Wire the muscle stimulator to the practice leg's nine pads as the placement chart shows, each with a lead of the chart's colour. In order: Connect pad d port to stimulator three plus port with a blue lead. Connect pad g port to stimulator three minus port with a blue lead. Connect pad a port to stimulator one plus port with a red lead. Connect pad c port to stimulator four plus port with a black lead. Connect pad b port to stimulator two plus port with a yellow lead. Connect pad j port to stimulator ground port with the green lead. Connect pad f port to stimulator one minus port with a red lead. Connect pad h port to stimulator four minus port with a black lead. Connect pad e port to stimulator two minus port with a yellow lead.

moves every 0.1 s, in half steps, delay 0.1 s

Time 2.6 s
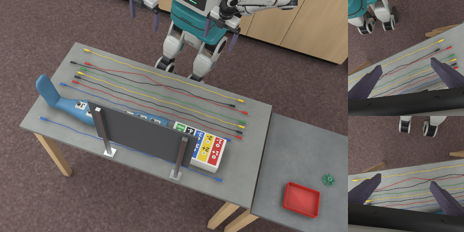C561 R487786542500600500581500441128e459731611 L576778510500600500581500441128e646727532

hold
B505500494
B516500480
B531499463
R493504498 L493502495 B544498449
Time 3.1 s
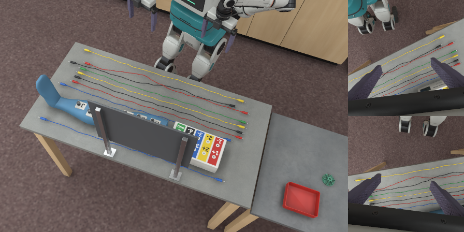C561 R482786542500600500579500438128e457731611 L569778506499600500579500438128e642727528

B551497441
B552497440
B546498446
B535499458
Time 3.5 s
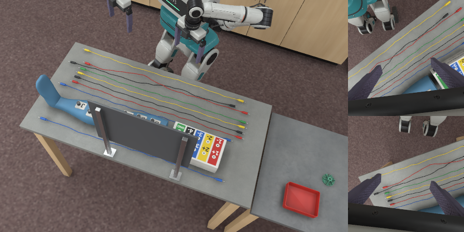C561 R454786541500600500567500425128e444731614 L534778490500600500567500425128e611727500

B519499476
B506499495
R506496501 B504500512
B510501525
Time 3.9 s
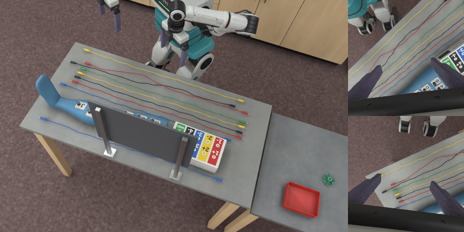C561 R446786541500600500563500422128e437731614 L523778487500600500563500422128e596727489

L499504496 B519501537
R499504496 L499504496 B526501548
L502500499 B531501558
R502500499 B534502566
